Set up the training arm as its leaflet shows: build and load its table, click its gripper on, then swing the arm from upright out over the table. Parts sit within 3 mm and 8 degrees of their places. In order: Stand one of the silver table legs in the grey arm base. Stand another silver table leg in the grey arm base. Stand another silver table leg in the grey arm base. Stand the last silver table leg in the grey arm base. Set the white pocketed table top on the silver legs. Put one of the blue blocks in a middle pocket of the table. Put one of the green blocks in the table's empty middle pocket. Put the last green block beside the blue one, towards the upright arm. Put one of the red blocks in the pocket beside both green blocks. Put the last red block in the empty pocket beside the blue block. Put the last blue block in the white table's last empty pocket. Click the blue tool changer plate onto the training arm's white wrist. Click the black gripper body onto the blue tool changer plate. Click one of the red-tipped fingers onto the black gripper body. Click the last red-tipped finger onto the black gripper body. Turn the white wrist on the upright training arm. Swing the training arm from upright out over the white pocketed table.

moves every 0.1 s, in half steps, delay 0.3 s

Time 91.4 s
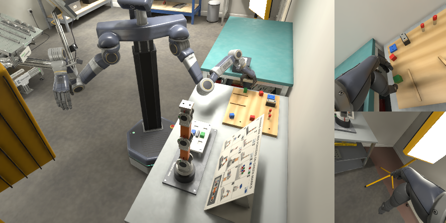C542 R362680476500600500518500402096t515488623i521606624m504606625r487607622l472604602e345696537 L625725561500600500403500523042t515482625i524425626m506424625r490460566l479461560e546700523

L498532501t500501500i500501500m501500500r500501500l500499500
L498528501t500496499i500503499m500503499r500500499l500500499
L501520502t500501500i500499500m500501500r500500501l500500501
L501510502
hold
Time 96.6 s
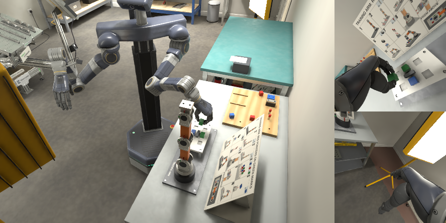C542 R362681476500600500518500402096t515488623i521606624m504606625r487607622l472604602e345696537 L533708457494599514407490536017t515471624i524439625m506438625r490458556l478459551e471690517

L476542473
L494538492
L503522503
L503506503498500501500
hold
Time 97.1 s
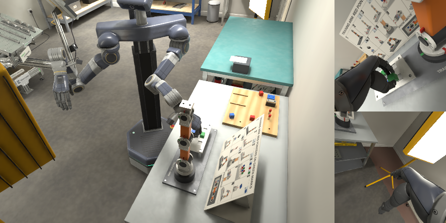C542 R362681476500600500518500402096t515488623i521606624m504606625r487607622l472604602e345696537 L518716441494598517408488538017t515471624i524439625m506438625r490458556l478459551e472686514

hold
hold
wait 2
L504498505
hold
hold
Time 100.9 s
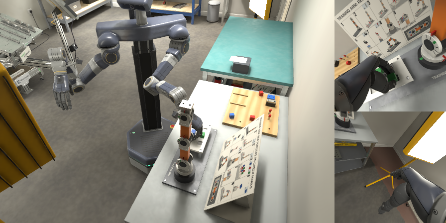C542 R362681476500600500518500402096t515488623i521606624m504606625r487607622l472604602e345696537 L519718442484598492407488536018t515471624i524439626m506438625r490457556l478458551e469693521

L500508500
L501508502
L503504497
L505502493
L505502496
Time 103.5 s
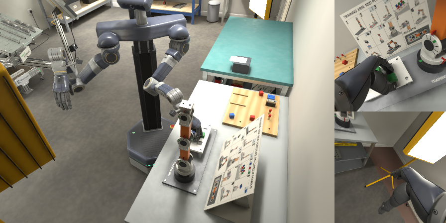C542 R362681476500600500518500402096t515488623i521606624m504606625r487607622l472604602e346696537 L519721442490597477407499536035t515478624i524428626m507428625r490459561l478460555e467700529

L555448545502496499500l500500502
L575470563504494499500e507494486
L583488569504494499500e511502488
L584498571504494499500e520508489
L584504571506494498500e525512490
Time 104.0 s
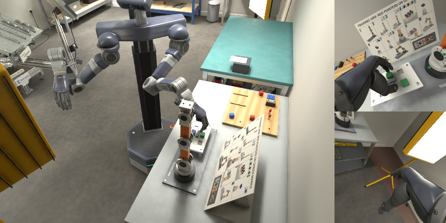C542 R362681476500600500518500402096t515488623i521606624m504606625r487607622l472604602e345696537 L528708449491597477406499534045t515483624i524423626m507423625r490459565l479461559e467696525

L584508571506494498500e528512487
L583510569504494499500e530510486
L583510569504492499500
L584510571503492497500
L584510571503494497500
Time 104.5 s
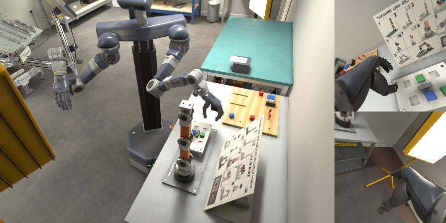C542 R362681476500600500518500402096t515488623i521606624m504606625r487607622l472604602e345696537 L550709468493598482404499529045t515483624i524423626m507423625r490459566l479461559e472698522

L583508569504494499500
L583510569504494499500e552498473
L584510571506494498500
L584510571506494498500
L584510568503492497500
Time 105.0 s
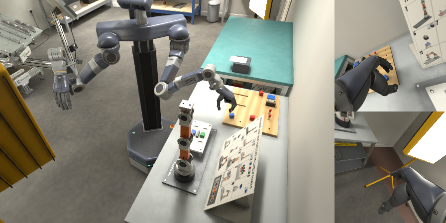C542 R362681476500600500518500402096t515488623i521606624m504606625r487607622l472604602e345696537 L575712488496599485402499522045t515483624i524423626m507423625r490459566l479461559e487700515

L583510569503492497500
L584510571504494499500
L584510571504494499500e576490489
L583510569504494499500e576488495
L581510568504494499500e578490501
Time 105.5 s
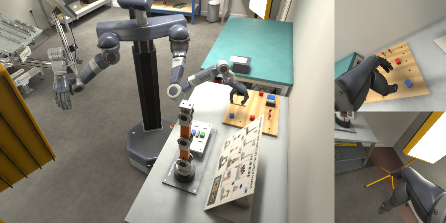C542 R362680476500600500518500402096t515488623i521606624m504606625r487607622l472604602e345696537 L598714507498599490401499516045t515483624i524423626m507423625r490459566l479461559e507700511

L583510569505494496500e579490508
L584510571505494496500e579488511
L581510571504492499500
L581510571504492499500
L583510569503494497500
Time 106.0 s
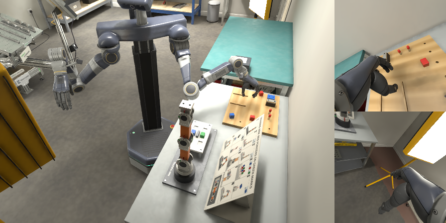C542 R362680476500600500518500402096t515488623i521606624m504606625r487607622l472604602e345696537 L620717526499600494401500511045t515483624i524423626m507423625r490459566l479461559e529696511

L581512568503494497500
L575514563504494499500
L566516555504494499500
L544518539503496497500
L522518521e512500511
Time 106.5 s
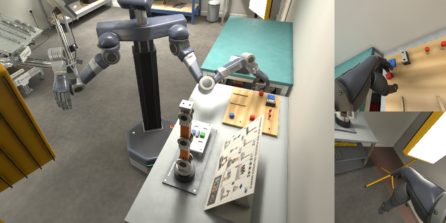C542 R362680476500600500518500402096t515488623i521606624m504606625r487607622l472604602e345696537 L640720543499600497400499505045t515483624i524423626m507423625r490459566l479461559e547693518

L508512506e501500502
L501504502
hold
hold
hold
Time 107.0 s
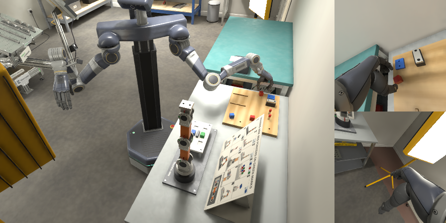C542 R362680476500600500518500402096t515488623i521606624m504606625r487607622l472604602e345696537 L649725550500600499400500503045t515483624i524423626m507423625r490459566l479461559e555691524

hold
hold
L498498501
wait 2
L497510500502500499500t500496500i500506500m500504500
L497522500t500495500m500505500
L498532501t500495500i500507499m500505500
L498536501t500496500i500507499m500505500
L498528501t500496500i500506500m500505500
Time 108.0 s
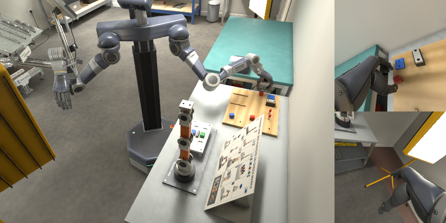C542 R362680476500600500518500402096t515488623i521606624m504606625r487607622l472604602e345696537 L649726550500600500400501503041t515481624i524426626m507425625r490459566l479461559e554693524

L498520501t500496500m500505500
Lt500496500i500505500m500505500
Lt500496500i500506500m500505500
Lt500495500i500506500m500505500
Lt500495500i500506500m500505500
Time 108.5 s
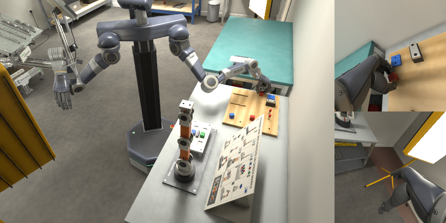C542 R362680476500600500518500402096t515488623i521606624m504606625r487607622l472604602e345696537 L648733550500600500400500503027t515476624i524435626m507432625r490459566l479461559e552696525

Lt499500500i500500499m500506500
Lt500495499i499503499m500502499
Lt501490497i499505498m499503498r500500498l500500498
Lt501485496i499507498m499503497r500500497l501500497
Lm500505497
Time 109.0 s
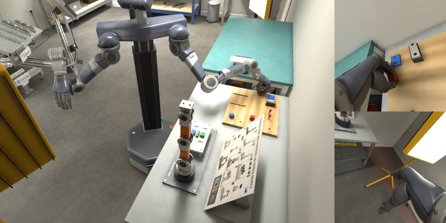C542 R362680476500600500518500402096t515488623i521606624m504606625r487607622l472604602e345696537 L648733550501600500400501503019t515473625i524440626m507438626r490459566l479461559e552696525

Lt501488497m500505498r500500497l501499497
Lr500500497
Ll500500498
Lr499500497l500500498
L500484500
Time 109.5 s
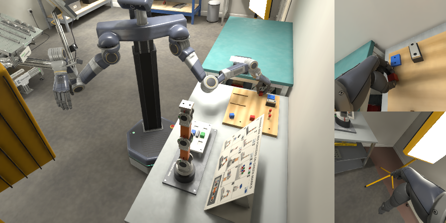C542 R362680476500600500518500402096t515488623i521606624m504606625r487607622l472604602e345696537 L648733550500600500400500503018t515472624i524440626m507438625r490460562l479461556e552696525

L496466498r500499497l500499498
L476456481498502501500
L454456460500504503500e469490466
L439462441500506503500t502488497r500499499l500499499e451496460
L430472433497506503500e440504461
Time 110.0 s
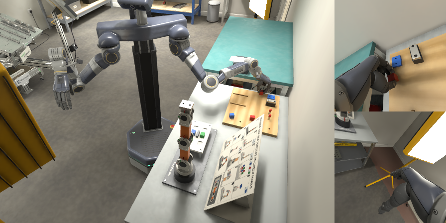C542 R362680476500600500518500402096t515488623i521606624m504606625r487607622l472604602e345696537 L648730550501600500400501503018t515472624i524440626m506438625r490459558l479460553e553695524

L426480431497506503500e434508466
L423484431498506504500r499499499l500500499
L425486430498508504500
L425488430498508504500
L425488430498506504500
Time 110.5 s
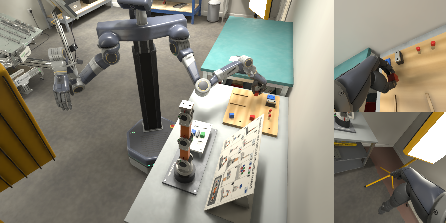C542 R362680476500600500518500402096t515488623i521606624m504606625r487607622l472604602e345696537 L632721534499600498400499508018t515472624i524440626m506438625r490458557l478458552e539695515

L425488430498506504500e429500486
L426488429498506504500
L426488429497508505500
L425488430498508504500
L425488430498506504500
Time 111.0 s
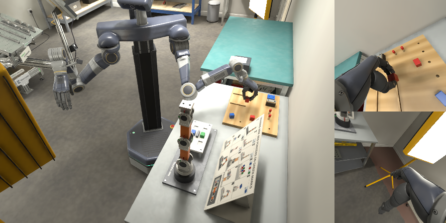C542 R362680476500600500518500402096t515488623i521606624m504606625r487607622l472604602e345696537 L611718514496600497401497514018t515472624i524440626m506438625r490457556l478459551e519698510

L426488429498506504500
L427488430498508504500e442492501
L426488429498508504500e444488502
L426486429498506504500
L427486430497506503500
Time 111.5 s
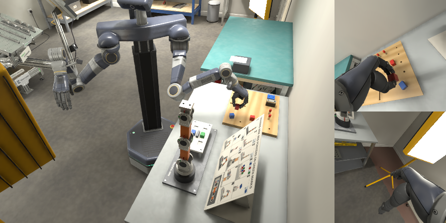C542 R362680476500600500518500402096t515488623i521606624m504606625r487607622l472604602e345696537 L590714494493600495402494520018t515472624i524440626m506438625r490457556l478459551e502698510

L426488431497508503500
L426488431498508504500
L426488429498506504500
L427488430498506504500e466478499
L427488430498508504500
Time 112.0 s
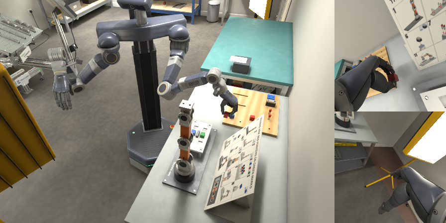C542 R362681476500600500518500402096t515488623i521606624m504606625r487607622l472604602e345696537 L570711474491599494404493527018t515472624i524440626m506438625r490457556l478459551e488696512

L426490429498508504500
L426492429498506504500
L427498430498506504500
L430506433497508503500
L442522444497506503500e488490502
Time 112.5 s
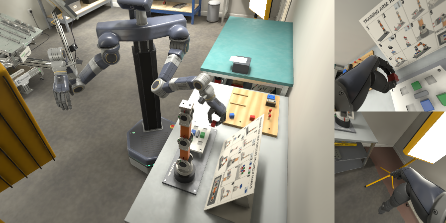C542 R362681476500600500518500402096t515488623i521606624m504606625r487607622l472604602e345696537 L547708452487599494406489534018t515472624i524440626m506438625r490457556l478459551e479690512

L456538459498504504500
L477542478
L496536495
L503520503
hold
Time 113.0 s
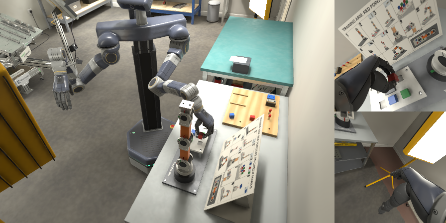C542 R362680476500600500518500402096t515488623i521606624m504606625r487607622l472604602e345696537 L531713437484598494408487538018t515472624i524440626m506438625r490457556l478459551e477688513

hold
hold
hold
hold
hold
L503498503
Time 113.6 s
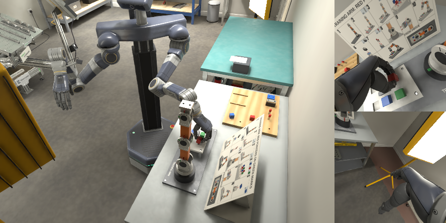C542 R362681476500600500518500402096t515488623i521606624m504606625r487607622l472604602e345696537 L530718436483598493409487539018t515472624i524440626m506438625r490457556l478459551e477691514

hold
L503500503
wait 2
L503498503
L504498502499496498500
L506500501499486498500
L506502501499484498500
L506504501
L503506503
L503508503
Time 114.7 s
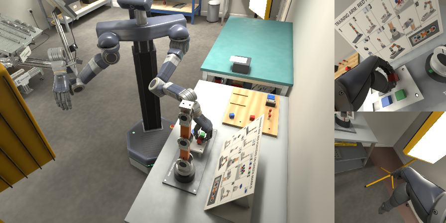C542 R362680476500600500518500402096t515488623i521606624m504606625r487607622l472604602e345696537 L531718436484598492407488534018t515472624i524440626m506438625r490457556l478459551e477691514

L503506503
L508504504
L509502505
L507504505
L501504502502500493500
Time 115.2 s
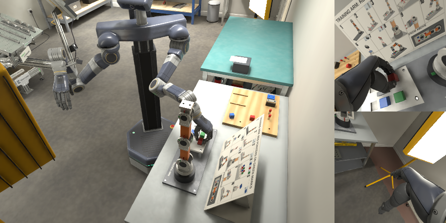C542 R362681476500600500518500402096t515488623i521606624m504606625r487607622l472604602e345696537 L532720436485599491406489531018t515472624i524440626m506438625r490457556l478459551e478692514

L494504499506500485500
L490504498508500481500
L492506499509500480500
L494504499506500485500
L498500501502500493500
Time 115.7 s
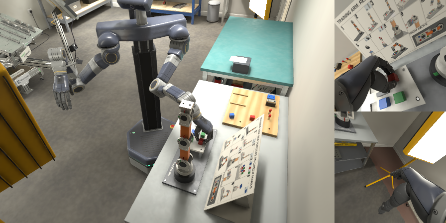C542 R362681476500600500518500402096t515488623i521606624m504606625r487607622l472604602e345696537 L532721436492600494405494531018t516472624i524440626m506439625r490457556l478459551e478693515

hold
hold
Lt501490498i499505499m500503499
L501498502t500497499i500502499m500501499
Lt500501500i500499500m500499500
Lt500502500i500498500m500498500
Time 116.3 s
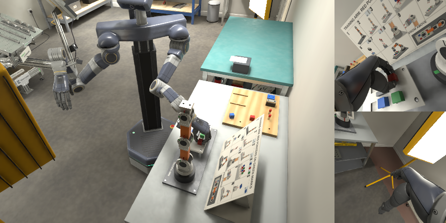C542 R362681476500600500518500402096t515488623i521606624m504606625r487607622l472604602e345696537 L531722436502600498405502531018t515472624i524440626m506439625r490457556l478459551e478694516

Lt500503500i500496500m500497500
Lt500504500i500496500m500496500
Lt500507500i500490500m500492500r500500503l500501504
Lt500503500r500501504l500501503
Li499494500r500502507l501502506
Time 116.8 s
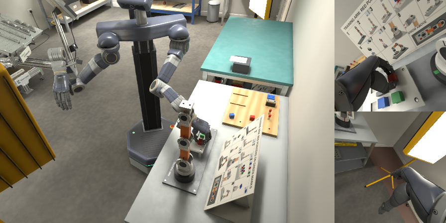C542 R362681476500600500518500402096t515488623i521606624m504606625r487607622l472604602e345696537 L531721436501600498405502531024t515475625i524437626m506436625r490457556l478459551e478694516

L501498502t500499500r500501504l501500503
L501486502r500499503l500500503
L503472503r500500502l500500502
L503450503r500500502e491474486
L503432503
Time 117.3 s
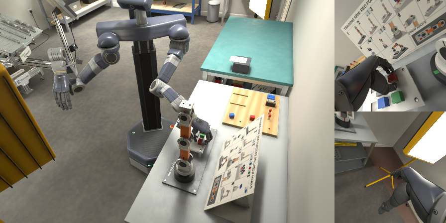C542 R362681476500600500518500402096t515488623i521606624m504606625r487607622l472604602e345696537 L531721436501600498405502531035t515479625i524428626m507428625r490459563l478460556e478694515

L500416503r500500501l501500501
L503408503r500501501
L503410503
L501418502r500501501l500501501
L501436502e500458484
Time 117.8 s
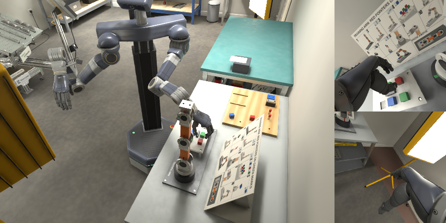C542 R362681476500600500518500402096t515488623i521606624m504606625r487607622l472604602e345696537 L531704436501600498405502531035t515479625i523428626m507428625r490459565l478460559e476685511

L501456502e497466490
L501476504e499484496
hold
hold
hold
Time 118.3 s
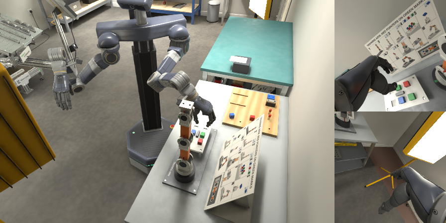C542 R362681476500600500518500402096t515488623i521606624m504606625r487607622l472604602e345696537 L531687436501600498405502531035t515479625i523428626m507428625r490460566l478461560e476675507

hold
R503492503 L501494502
R503482503e500484500 L501482502e502482499
R501468502e503470500 L503468503e500468500
R501458502e502460499 L503458503e500458500
R503448503e496452495 L503450503e503454497
